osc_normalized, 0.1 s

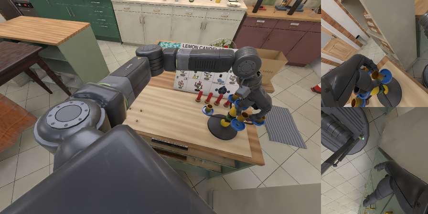R 38 -296 735, -86 -17 -48, 50 -9 -86, 96, tips 15 -12 123, 24 105 124, 6 106 125, -10 40 66, -21 39 60. L 459 -15 1055, 0 0 -100, -26 97 0, 20, tips 15 -25 124, 24 -60 126, 6 -60 125, -10 -42 56, -22 -42 51. Base. Head 44 53. Camera 45 51 1452, 43 42 -80, 69 -72 0

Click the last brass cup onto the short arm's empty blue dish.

[0.000, 0.000, 0.000, 0.000, 0.000, 0.000, -1.00, 0.000, 0.000, 0.000, 0.000, 0.000, 0.000, 0.000, 0.000, 0.000, 0.000, 0.000, 0.000, 0.000, 0.000, 0.000, 0.000, 0.000, 0.000, 0.000, 0.000, 0.000, 0.89, 0.000, 0.000, 0.000, 0.000, 0.000, 0.000, 0.000, 0.000, 0.000, 0.000, 0.000, 0.000, 0.000, 0.000, 0.000, 0.000, 0.000, 0.000, 0.000, 0.000]
